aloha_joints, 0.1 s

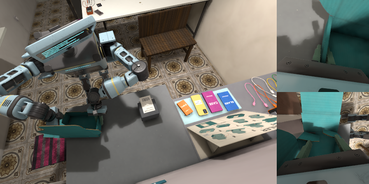R joints 146 37 -105 105 -71 85 -26, 493 -161 78, -3 1 -100, -100 -1 3, 77. L joints 131 29 -100 116 -122 72 -101, 549 54 28, 57 -16 -80, -27 -96 0, 15. Torso joints 318. Base. Camera 856 265 862, -48 10 -87, 28 96 -4
[2.290, 0.508, -1.747, 2.029, -2.134, 1.251, -1.762, 0.13, 2.548, 0.641, -1.834, 1.826, -1.234, 1.485, -0.456, 0.70, 0.318, 0.000, 0.000, 0.000]

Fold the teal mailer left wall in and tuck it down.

[2.288, 0.489, -1.743, 1.967, -2.066, 1.243, -1.820, 0.13, 2.527, 0.638, -1.846, 1.821, -1.239, 1.475, -0.468, 0.70, 0.318, 0.000, 0.000, 0.000]
